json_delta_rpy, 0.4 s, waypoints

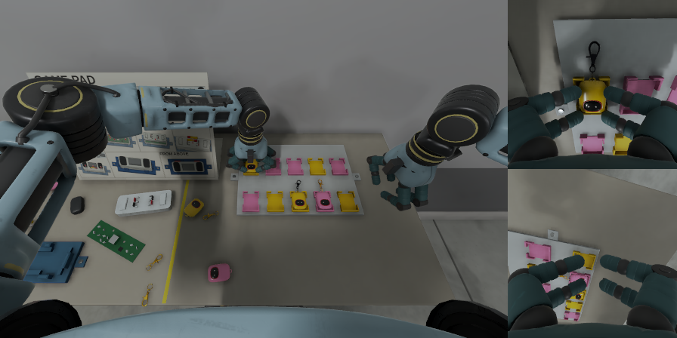R 360 -297 882, 0 0 -100, -97 -23 0, 17, tips 19 -17 109, 19 17 109, -19 17 109, -19 -16 109. L 483 6 789, 0 0 -100, -2 -100 0, 24, tips 19 20 108, 19 -20 108, -19 -19 108, -19 20 108. Base. Head 0 56. Camera 124 -1 1319, 56 0 -83, 0 -100 0

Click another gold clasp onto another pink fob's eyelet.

{"right": {"position": {"x": -1.1, "y": -1.9, "z": -0.6}, "rotation": {"roll": 0.0, "pitch": 0.1, "yaw": -47.6}, "thumb": {"thumb_x": 0.0, "thumb_y": 0.1, "thumb_z": -0.1}, "index": {"index_x": 0.0, "index_y": 0.2, "index_z": 0.1}, "middle": {"middle_x": 0.0, "middle_y": -0.4, "middle_z": -0.3}, "ring": {"ring_x": 0.0, "ring_y": -0.1, "ring_z": -0.1}}, "left": {"position": {"x": -5.7, "y": 0.7, "z": 23.4}, "rotation": {"roll": 0.3, "pitch": 0.0, "yaw": -0.5}, "grip": 0.33, "thumb": {"thumb_x": 0.0, "thumb_y": 6.8, "thumb_z": 3.1}, "index": {"index_x": 0.0, "index_y": -6.7, "index_z": 3.0}, "middle": {"middle_x": 0.0, "middle_y": -7.6, "middle_z": 3.0}, "ring": {"ring_x": 0.0, "ring_y": 7.0, "ring_z": 3.0}}, "base": {"forward": -0.1, "left": 0.2, "turn_left": 0.0}, "head": {"pan": -0.1, "tilt": -0.1}}
